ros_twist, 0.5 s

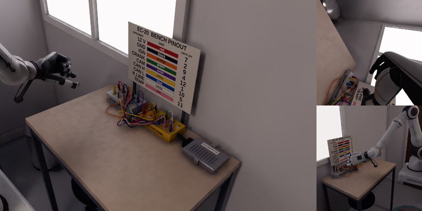R 601 325 201, 79 -36 -50, 41 91 0, 35, tips 19 27 164, 21 106 166, 9 62 105, -14 57 94, -30 56 85. Base. Camera 57 -570 778, 65 51 -57, 65 -76 6

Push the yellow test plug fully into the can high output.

twist: {linear: {x: -0.009, y: -0.001, z: 0.004}, angular: {x: 0.00, y: 0.00, z: 0.00}}
gripper: {position: 0.037}
thumb: {thumb_x: 0.003, thumb_y: -0.003, thumb_z: 0.004}
index: {index_x: 0.000, index_y: 0.000, index_z: 0.000}
middle: {middle_x: 0.000, middle_y: 0.000, middle_z: 0.000}
ring: {ring_x: 0.000, ring_y: 0.000, ring_z: 0.000}
little: {little_x: 0.000, little_y: 0.000, little_z: 0.000}
cmd_vel: {linear: {x: 0.000, y: 0.000}, angular: {z: 0.000}}
